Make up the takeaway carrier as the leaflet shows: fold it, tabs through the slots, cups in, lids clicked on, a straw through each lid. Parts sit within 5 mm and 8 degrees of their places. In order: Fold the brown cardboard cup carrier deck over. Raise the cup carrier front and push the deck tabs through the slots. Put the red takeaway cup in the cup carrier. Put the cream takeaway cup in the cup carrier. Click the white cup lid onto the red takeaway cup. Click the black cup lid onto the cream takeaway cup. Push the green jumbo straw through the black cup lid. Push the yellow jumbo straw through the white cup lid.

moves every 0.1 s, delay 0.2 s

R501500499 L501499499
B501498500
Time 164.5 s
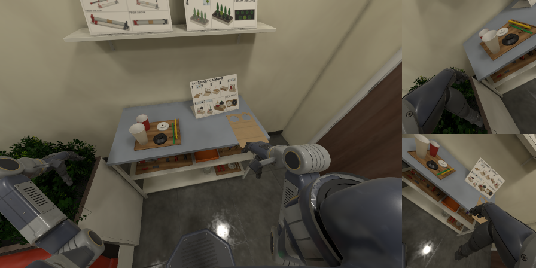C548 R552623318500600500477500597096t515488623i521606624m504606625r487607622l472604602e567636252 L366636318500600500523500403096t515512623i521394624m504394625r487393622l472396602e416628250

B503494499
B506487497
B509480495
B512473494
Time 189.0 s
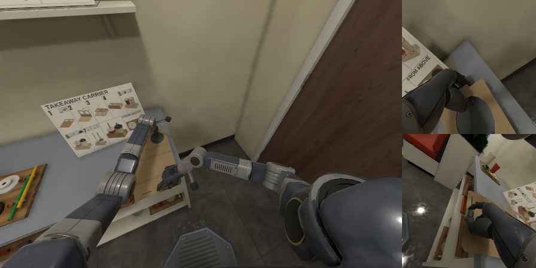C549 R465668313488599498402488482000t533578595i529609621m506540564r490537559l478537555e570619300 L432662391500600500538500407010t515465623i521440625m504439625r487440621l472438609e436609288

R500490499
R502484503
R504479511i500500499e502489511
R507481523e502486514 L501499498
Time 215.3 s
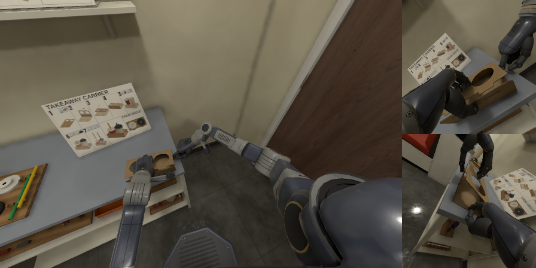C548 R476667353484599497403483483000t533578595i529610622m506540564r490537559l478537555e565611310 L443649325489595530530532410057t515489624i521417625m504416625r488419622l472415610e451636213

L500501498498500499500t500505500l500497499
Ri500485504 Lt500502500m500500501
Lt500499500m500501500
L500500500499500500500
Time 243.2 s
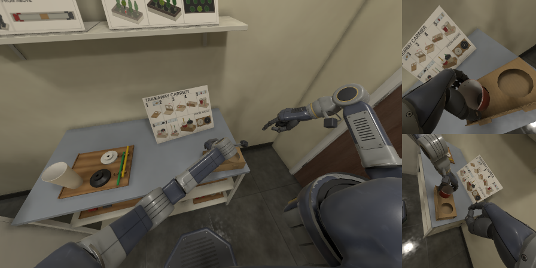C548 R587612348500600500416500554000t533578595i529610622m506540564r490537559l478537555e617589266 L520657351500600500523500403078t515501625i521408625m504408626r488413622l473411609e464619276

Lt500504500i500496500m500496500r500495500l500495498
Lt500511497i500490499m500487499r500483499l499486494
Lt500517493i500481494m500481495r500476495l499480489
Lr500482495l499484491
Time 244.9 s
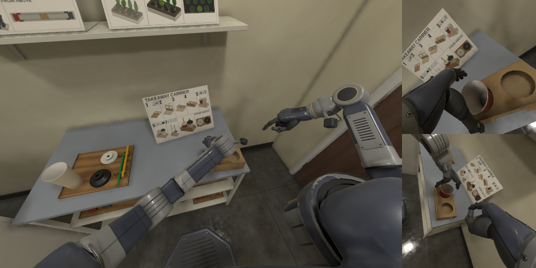C548 R587612348500600500416500554000t533578595i529610622m506540564r490537559l478537555e617589266 L517651350500600500523500403096t515521618i521385619m504385620r488385617l472390598e461620276

L448489490500502500500
L446492489500502500500
L445493489499502501500
L446493490499502501500
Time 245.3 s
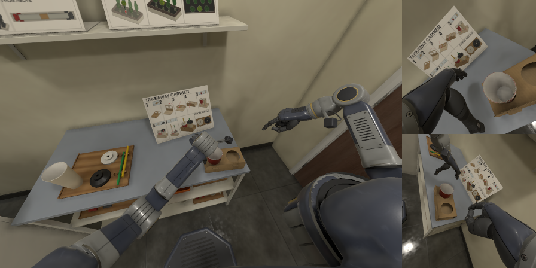C548 R587612348500600500416500554000t533578595i529610622m506540564r490537559l478537555e618589266 L496645347500600500520500402096t515521618i521385619m504385620r488385617l472390598e450628268

L446493490500503500500
L446493490500503500500
L445493490
L445493489500502500500
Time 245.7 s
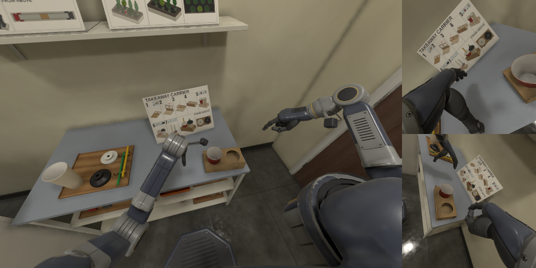C548 R587612348500600500416500554000t533578595i529610622m506540564r490537559l478537555e617589266 L473642343500600500516500401096t515521618i521385619m504385620r488385617l472390598e442632258

L446493489500502500500
L446492490500502500500
L446492490500502500500e487500494
L445493490499502501500
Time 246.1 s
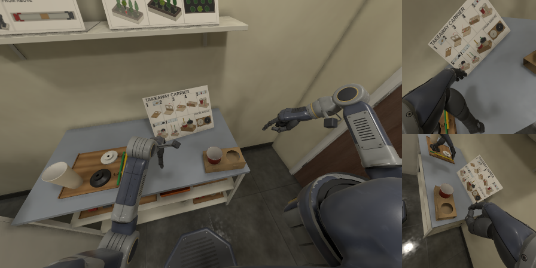C548 R588612348500600500416500554000t533578595i529610622m506540564r490537559l478537555e618589266 L449639339500600500513500401096t515521618i521385619m504385620r488385617l472390598e438634252

L445493490500502501500
L446493490500503500500
L446492489
L445492489500502500500
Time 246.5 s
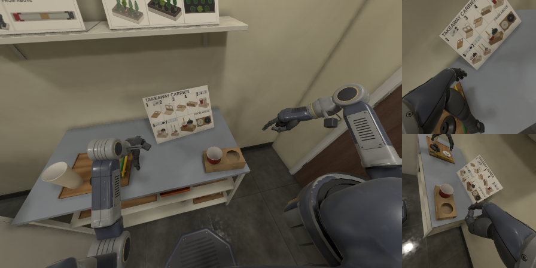C548 R588612348500600500416500554000t533578595i529610622m506540564r490537559l478537555e618589266 L426636335499600500510500400096t515521618i521385619m504385620r488385617l472390598e432634251

L445493490500502500500
L445493490500502500500
L446493490500502500500
L446493489500502500500
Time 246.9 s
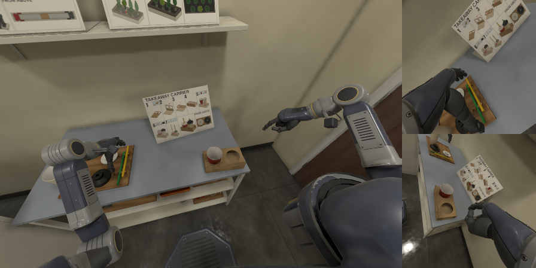C548 R588612348500600500416500554000t533578595i529610622m506540564r490537559l478537555e618589266 L402633332500600500506500400096t515521618i521385619m504385620r488385617l472390598e425631254

L446493489500502500500
L445492489500502500500
L445492490500502501500
L446493490501502501500
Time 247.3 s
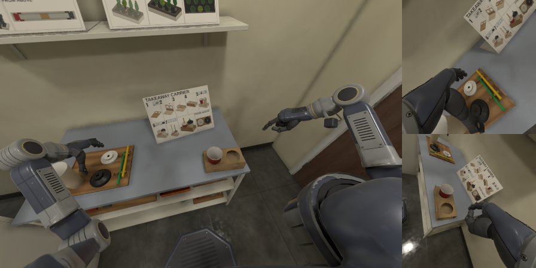C548 R588612348500600500416500554000t533578595i529610622m506540564r490537559l478537555e618589266 L379630328500600500503500400096t515521618i521385619m504385620r488385617l472390598e413625257

L446493489501502500500
L446492489500502500500
L449493490500502501500
L461494492
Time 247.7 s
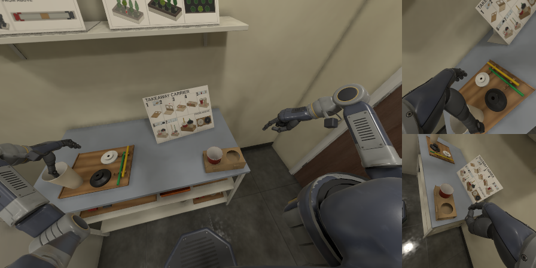C548 R588612348500600500416500554000t533578595i529610622m506540564r490537559l478537555e618589266 L355627324500600500499500400096t515521618i521385619m504385620r488385617l472390598e400615259

L474496494501501500500
L486497497
L494498498500500501500
hold
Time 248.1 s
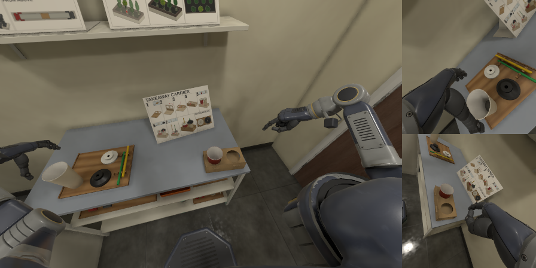C548 R588612348500600500416500554000t533578595i529610622m506540564r490537559l478537555e618589266 L340625321501600500497500400096t515521618i521385619m504385620r488385617l472390598e393607259

hold
hold
hold
L500500499
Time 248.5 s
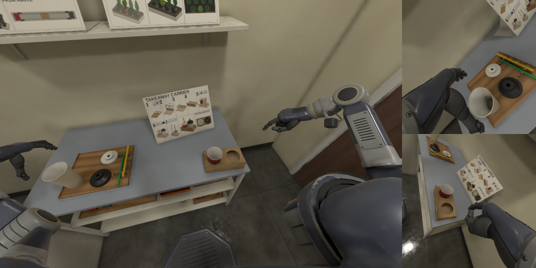C548 R588612348500600500416500554000t533578595i529610622m506540564r490537559l478537555e618589266 L339625321500600500497500400096t515521618i521385619m504385620r488385617l472390598e393607259

L499506499
L498516499
L497526499
L496533500
L496533500500500500500
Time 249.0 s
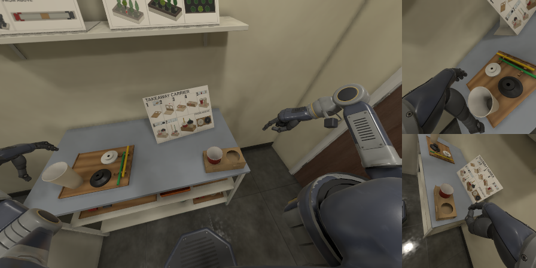C548 R588612348500600500416500554000t533578595i529610622m506540564r490537559l478537555e618589266 L338629321500600500497500400096t515521618i521385619m504385620r488385617l472390598e394608259

L498530499
L499522499
L500516499
L500509499
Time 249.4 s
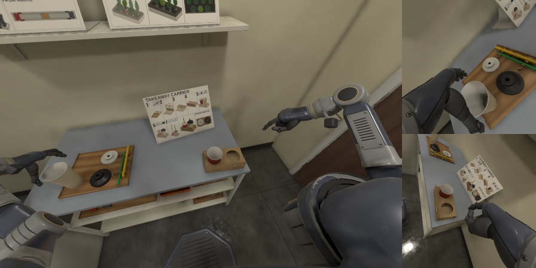C548 R588612348500600500416500554000t533578595i529610622m506540564r490537559l478537555e618589266 L337643321500600500497500400096t515521618i521385619m504385620r488385617l472390598e396611258

hold
hold
hold
hold
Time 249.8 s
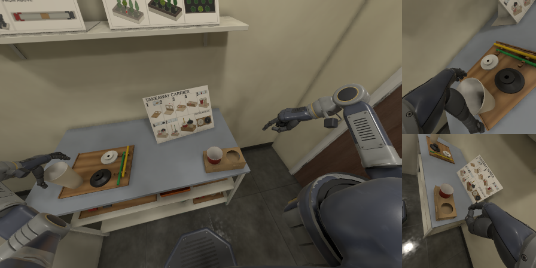C548 R588612348500600500416500554000t533578595i529610622m506540564r490537559l478537555e618589266 L336647321500600500497500400096t515521618i521385619m504385620r488385617l472390598e396612257

hold
L502500499
hold
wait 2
Lt500493505i500509505m500508505r500508505l500511507
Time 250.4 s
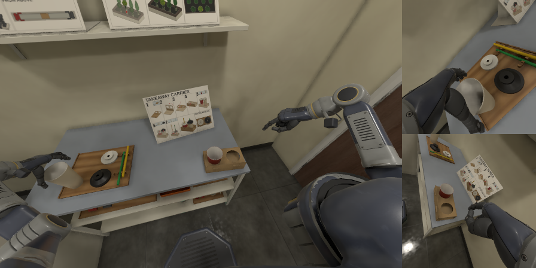C548 R588612348500600500416500554000t533578595i529610622m506540564r490537559l478537555e618589266 L337647321500600500497500400096t515521618i521385619m504385620r488385617l472390598e397612257

Lt500489506i500512506m500512505r500511505l500514508
Lt500487505i500514505m500512504r500512504
Lt500487503i500512502m500511501r500511501l500502501
Lt500491501i500506500m500506500r500505500l500501501
Lt500507498i500498500m500505500r500504500
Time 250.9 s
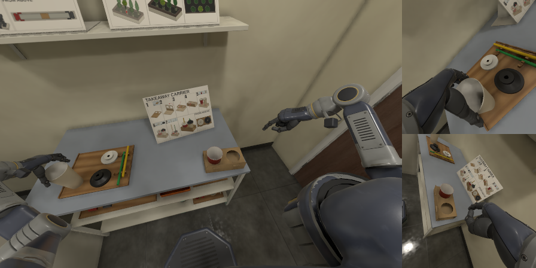C548 R588612348500600500416500554000t533578595i529610622m506540564r490537559l478537555e618589266 L337647321500600500497500400096t515509624i521400626m504397625r488397622l472403606e397612257

Lt500502500i500506500m500505500r500508500l500504502
Lt500496502i500510501m500506501r500511500l500507503
L500499499m500504500r500507500l500504502
L500498499t500492502i500504500m500503500r500504500l500504501
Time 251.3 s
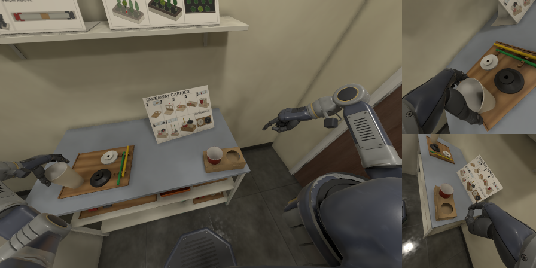C548 R588612348500600500416500554000t533578595i529610622m506540564r490537559l478537555e618589266 L337647321500600500497500400090t515510623i521405626m504405625r488407622l472406607e397612257

L501494499t500492502r500501500
L501487499
L504478500
L510471501
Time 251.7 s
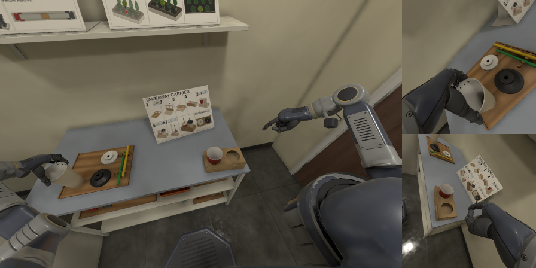C548 R588612348500600500416500554000t533578595i529610622m506540564r490537559l478537555e618589266 L337645321500600500497500400087t515509624i521407625m504406625r488411622l473414610e396612257

L520470502
L530472504
L540478506500501499500
L548485507
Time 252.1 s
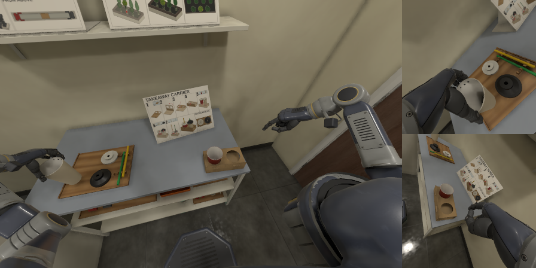C548 R588612348500600500416500554000t533578595i529610622m506540564r490537559l478537555e618589266 L343633322499600500497500400087t515508624i521407625m504406625r488411622l473414610e399613259

L552490507
L554492507500501500500
L554492508
L554492508e518511499
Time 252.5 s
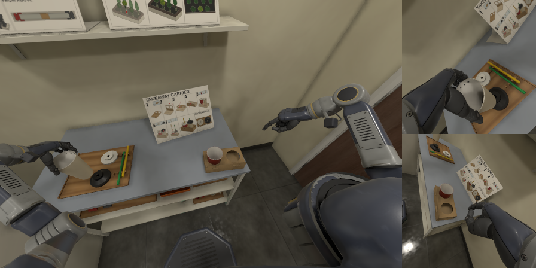C548 R588612348500600500416500554000t533578595i529610622m506540564r490537559l478537555e618589266 L364627325500600500496500400086t515508624i521407625m504406625r488411622l473414610e408621259

L553492508500501499500
L553492508
L553492508
L553492507
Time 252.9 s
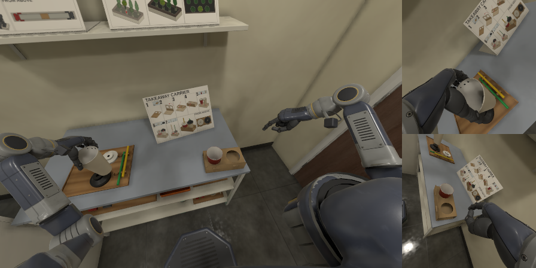C548 R588612348500600500416500554000t533578595i529610622m506540564r490537559l478537555e618589266 L388624329499600500495500400086t515508624i521407625m504406625r488411622l473414610e416626259

L554492507500501499500t499496501
L553493507
L553493508500501500500
L553492508
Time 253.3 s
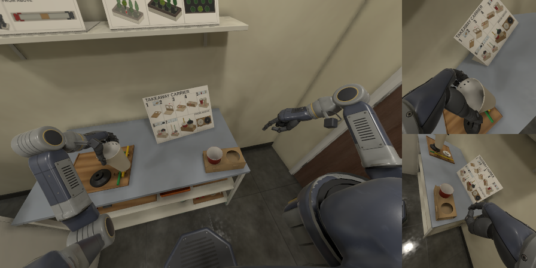C548 R588612348500600500416500554000t533578595i529610622m506540564r490537559l478537555e618589266 L411620333500600500494500400087t515508624i521407625m504406625r488411622l473414610e423628260

L553491507500501499500
L553492507
L540494506500501500500
L518496502500501500500
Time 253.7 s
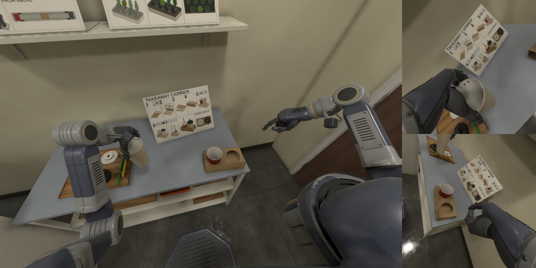C548 R588612348500600500416500554000t533578595i529610622m506540564r490537559l478537555e618589266 L435617336500600500493500400087t514508624i521407625m504406625r488411622l473414610e429627265

L503499499
hold
hold
hold
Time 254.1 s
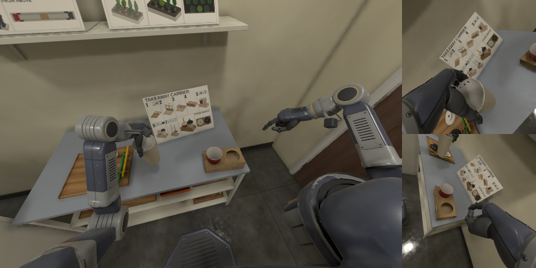C548 R588612348500600500416500554000t533578595i529610622m506540564r490537559l478537555e618589266 L443616337500600500493500400087t514508624i521407625m504406625r488411622l473414610e430626267

hold
L499500499
L498500499
hold
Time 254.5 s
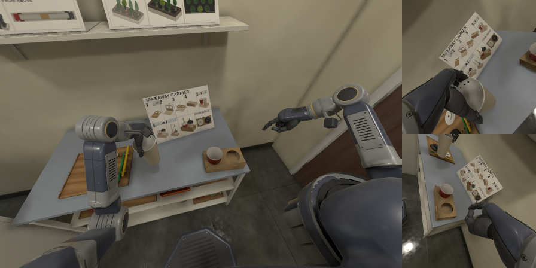C548 R588612348500600500416500554000t533578595i529610622m506540564r490537559l478537555e618589266 L443616337500600500492500400087t514508624i521407625m504406625r488411622l473414610e430626267

hold
hold
L522496502t501495501
L545493506
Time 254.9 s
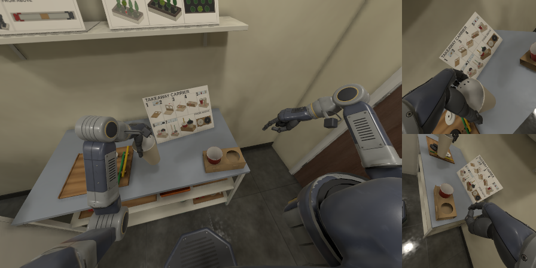C548 R588612348500600500416500554000t533578595i529610622m506540564r490537559l478537555e618589266 L442616338500600500492500400087t514508624i521407625m504406625r488411622l473413610e430626267

L555492507
L554491507500501500500
L553491507
L552492508
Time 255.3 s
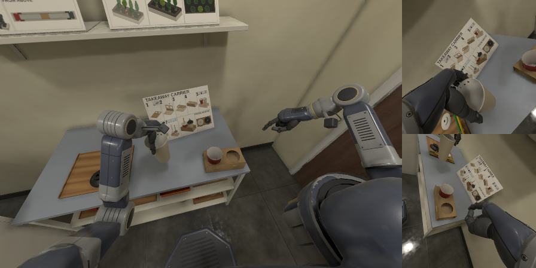C548 R588612348500600500416500554000t533578595i529610622m506540564r490537559l478537555e618589266 L461614340500600500492500400086t515507624i521407625m504407625r488411622l473413610e437623274

L553492507501501500500
L553492507
L553492507
L553491507e526480518
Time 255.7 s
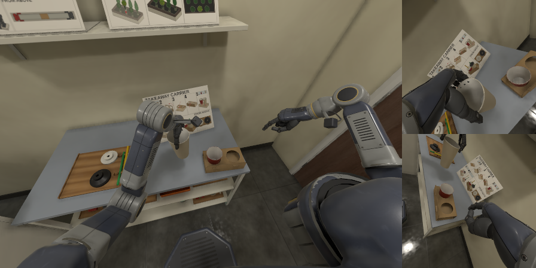C548 R588612348500600500416500554000t533578595i529610622m506540564r490537559l478537555e618589266 L485610344500600500491500400086t515507624i521407625m504407625r488411622l473413610e447616283

L553491507500501499500e527478516
L552491508
L552492507
L552492507501501500500
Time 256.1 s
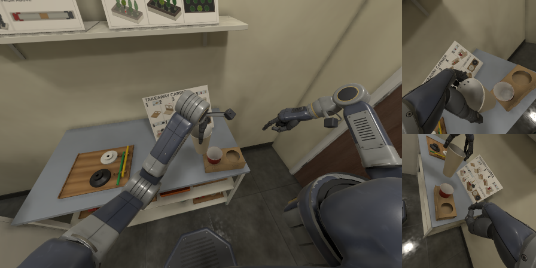C548 R587612348500600500416500554000t533578595i529610622m506540564r490537559l478537555e617589266 L508607347500600499490499401086t515507624i521407625m504407625r488411622l473413610e459607289

L553492507
L552495507
L548507506501501499500t499496501i500504501m500503500
L541520506
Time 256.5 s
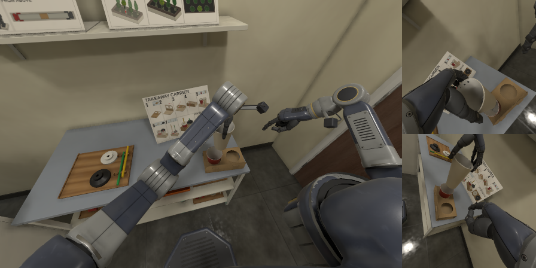C548 R587612348500600500416500554000t533578595i529610622m506540564r490537559l478537555e617589266 L531604351499600499489499401086t515507624i521407625m504407625r488411622l473412610e475595291

L528533504
L514542502
L504539500
L499528499
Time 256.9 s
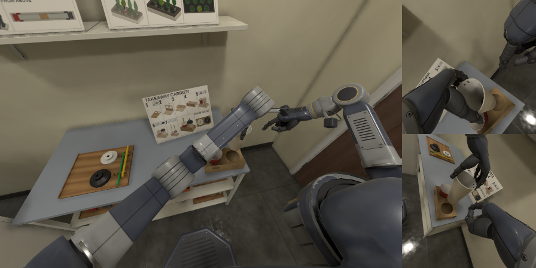C548 R587612348500600500416500554000t533578595i529610622m506540564r490537559l478537555e617589266 L547614353500600500488500401086t515508624i521408626m504407625r488411622l473412610e481594288

L499516499
L499508499
hold
L499500498
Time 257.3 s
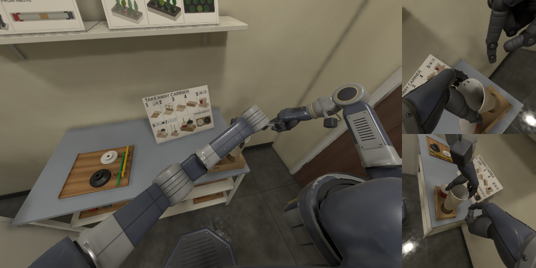C548 R587612348500600500416500554000t533578595i529610622m506540564r490537559l478537555e617589266 L548625354500600500488500401086t515508624i521408626m504407625r488411622l473412610e481598286

hold
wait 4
L498499498
hold
hold
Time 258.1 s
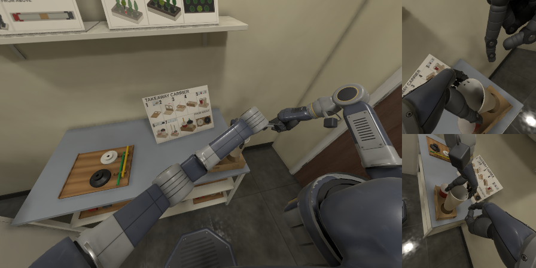C548 R587612348500600500416500554000t533578595i529610622m506540564r490537559l478537555e617589266 L548626353500600500488500401086t515508624i521408626m504407625r488411622l473412610e480598286

hold
L500506500500500501500
L501515501499500502500
L502524500
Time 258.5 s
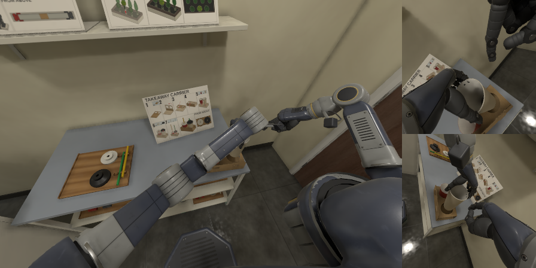C548 R587612348500600500416500554000t533578595i529610622m506540564r490537559l478537555e617589266 L548627354500600500488500401086t515508624i521408626m504407625r488411622l473412610e481598286

L501529500
L500532499500500500500
L499529499
L499523498
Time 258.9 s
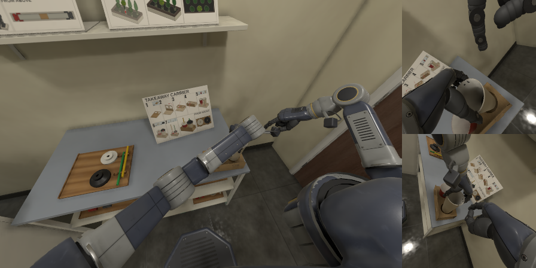C548 R587612348500600500416500554000t533578595i529610622m506540564r490537559l478537555e617589266 L549639354498600499488498401086t515508624i521408626m504407625r488411622l473412610e481600284

L499516498
L499510499
L499507499
L499504498
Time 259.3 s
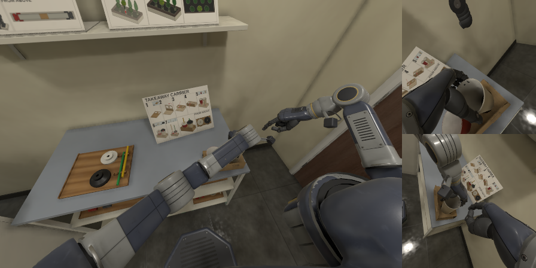C548 R587612348500600500416500554000t533578595i529610622m506540564r490537559l478537555e617589266 L549647354498600499488499401086t515508624i521408626m504407625r488411622l473412610e481603283

hold
hold
L499499499t500496501i499502500m500501500l500499500
Lt500499500i500501500
Lt500501500i500499500m500499500r500499500
